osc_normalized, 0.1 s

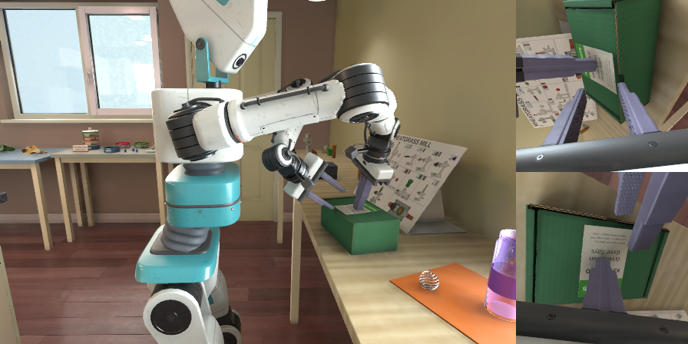R 495 13 108, -5 34 -94, -16 93 34, 0. L 421 19 133, 74 39 -55, -56 -10 -82, 50. Base. Camera 135 -845 420, 6 97 -23, 100 -6 0

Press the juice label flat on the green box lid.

[-0.009, -0.002, 0.042, 0.000, 0.000, 0.000, 1.00, -0.017, 0.087, 0.090, 0.000, 0.000, 0.000, 0.22, 0.000, 0.000, 0.000]
